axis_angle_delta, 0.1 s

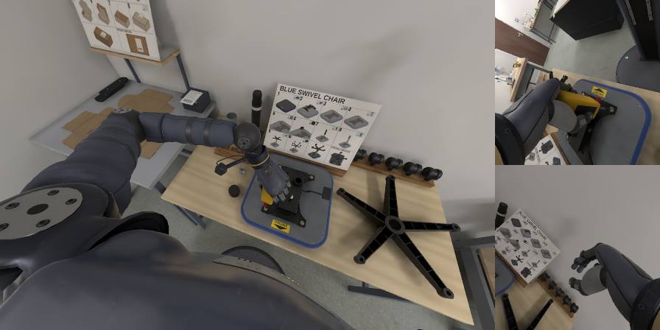R 510 -385 533, 32 11 -94, 88 32 34, 17, tips 15 31 124, 23 62 125, 6 63 125, -10 40 66, -21 39 60. L 356 34 219, 21 -10 -97, 56 82 4, 32, tips 30 -24 123, 19 -75 126, 4 -68 125, -12 -61 120, -28 -67 109. Base. Head 21 57. Camera 116 25 727, 51 20 -84, 36 -93 0

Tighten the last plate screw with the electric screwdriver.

right position: 0.0 0.0 0.0; rotation: -0.24 0.97 -0.03 0.1; gripper: 1.7; thumb: 0.0 0.0 0.0; index: 0.0 0.0 0.0; middle: 0.0 0.0 0.0; ring: 0.0 0.0 0.0; little: 0.0 0.0 0.0
left position: 0.0 0.0 -0.5; rotation: 0.86 -0.48 0.17 0.1; gripper: 1.7; thumb: -0.5 -4.1 -1.8; index: 0.1 2.9 -0.9; middle: 0.1 1.3 -0.5; ring: 0.0 0.0 0.0; little: 0.0 0.0 0.0
base: 0.0 0.0 0.0
head: -0.2 -0.1
